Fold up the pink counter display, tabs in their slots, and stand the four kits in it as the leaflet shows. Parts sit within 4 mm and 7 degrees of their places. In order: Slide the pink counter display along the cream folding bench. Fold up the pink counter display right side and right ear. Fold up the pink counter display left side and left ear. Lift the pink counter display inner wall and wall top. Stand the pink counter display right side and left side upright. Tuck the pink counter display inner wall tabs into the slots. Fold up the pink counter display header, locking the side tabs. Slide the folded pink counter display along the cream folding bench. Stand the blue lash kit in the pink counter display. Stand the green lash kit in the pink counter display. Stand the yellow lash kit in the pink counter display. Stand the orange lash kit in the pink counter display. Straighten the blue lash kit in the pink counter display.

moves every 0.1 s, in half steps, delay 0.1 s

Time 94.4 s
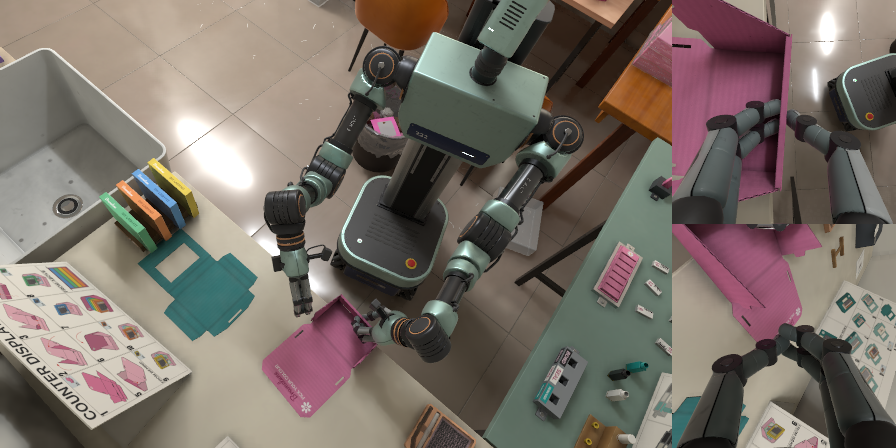C562 R510725313520566428518425436000t500497642i512503646m488503646e524738410 L549750314461585535571503570000t500508644i512491645m488491645e618713358

hold
R504496499i500501500
Rm500501500
hold
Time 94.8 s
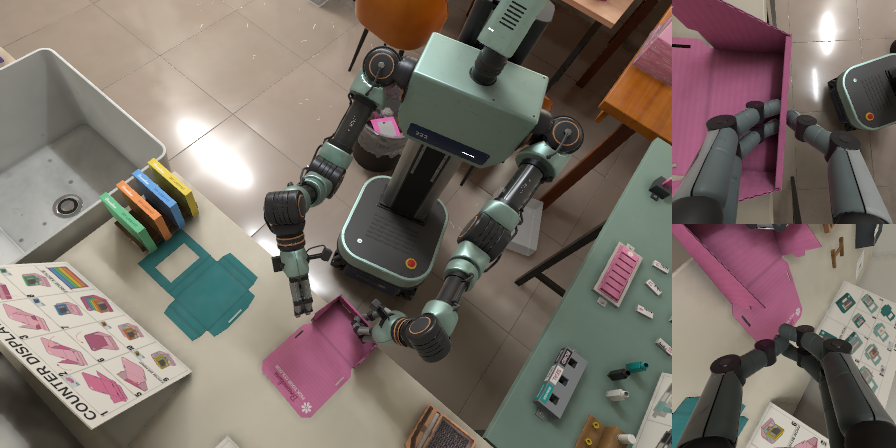C562 R510725313520566428518425436000t500496642i512503646m488503646e524738410 L549750314461585535571503570000t500508644i512491645m488491645e618713358

hold
L500498502500496500500
R502498502 L496498501500492500500
L489498498500488502500
L485498495500486502500
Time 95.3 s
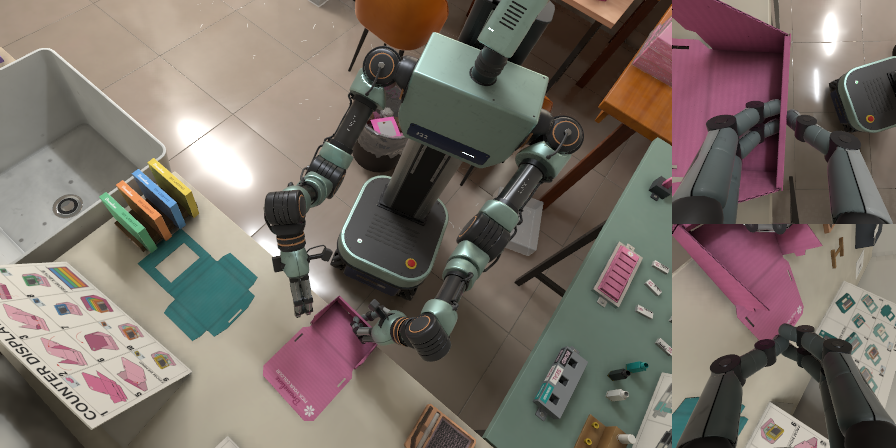C562 R510725313520566428518425436000t500496642i512503646m488503646e524738410 L548750313459585533567504574000t500509644i512491645m488491645e618714358

Rt500496502i500502501 L483498495500482500500
L481498493500478500500
L481500493500478502500
Rt500496501 L484498493500480502500
